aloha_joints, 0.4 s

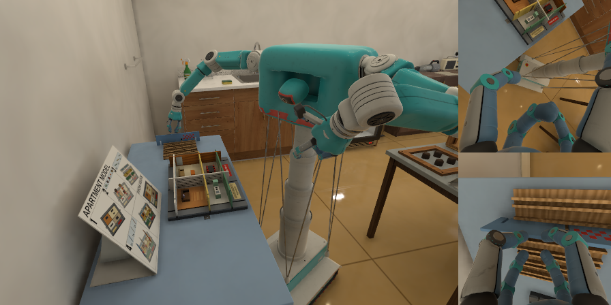R joints 6 90 -52 69 -72 33 49, 287 -743 100, 22 -13 -97, -26 95 -19, 28, tips 0 -21 123, 21 0 123, 0 21 123, -21 0 123. L joints 58 65 -39 80 -59 99 -77, 462 302 396, -22 -61 -76, -25 -72 65, 72, tips 0 102 102, 33 0 123, 0 17 79, -33 0 123. Torso joints 576. Base. Camera 966 589 681, -57 -68 -46, -76 66 -2
[1.021, 1.133, -0.689, 1.401, -1.024, 1.720, -1.352, 0.57, 0.000, 0.102, 0.102, 0.033, 0.000, 0.123, 0.000, 0.017, 0.079, -0.033, 0.000, 0.123, 0.112, 1.568, -0.902, 1.212, -1.258, 0.575, 0.848, 0.22, 0.000, -0.021, 0.123, 0.021, 0.000, 0.123, 0.000, 0.021, 0.123, -0.021, 0.000, 0.123, 0.576, 0.000, 0.000, 0.000]

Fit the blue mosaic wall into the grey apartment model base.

[1.021, 1.133, -0.689, 1.401, -1.024, 1.720, -1.352, 0.57, 0.000, 0.102, 0.102, 0.033, 0.000, 0.123, 0.000, 0.017, 0.079, -0.033, 0.000, 0.123, 0.118, 1.557, -0.905, 1.203, -1.265, 0.576, 0.849, 0.23, 0.000, -0.021, 0.123, 0.021, 0.000, 0.123, 0.000, 0.022, 0.123, -0.021, 0.000, 0.123, 0.576, 0.000, 0.000, 0.000]
